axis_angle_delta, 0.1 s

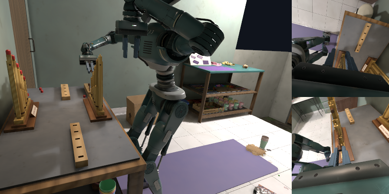R 399 -159 198, -1 83 -56, 100 1 0, 11. L 316 315 365, 0 0 -100, 100 2 0, 31. Base. Camera 563 1011 456, -40 -85 -33, -91 40 8

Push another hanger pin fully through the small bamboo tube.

right position: -0.1 0.5 0.0; gripper: 0.0
left position: 0.0 0.0 0.0
base: 0.0 0.0 0.0
